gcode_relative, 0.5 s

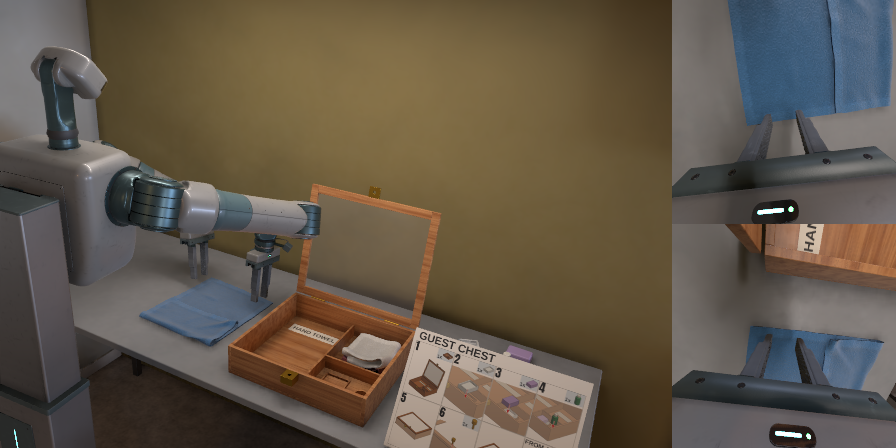R 623 -182 58, -14 2 -99, -98 11 14, 43. L 657 85 57, -16 -13 -98, -98 11 14, 44. Base. Camera -888 -1053 1064, 86 35 -39, 40 -92 6

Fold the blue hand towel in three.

T1 G91 G1 X36.3 Y-3.0 Z-39.0 A-0.4 B-1.7 C-0.6 S43.3
T2 G91 G1 X45.0 Y-8.5 Z-39.5 A5.0 B-2.8 C-1.7 S44.1
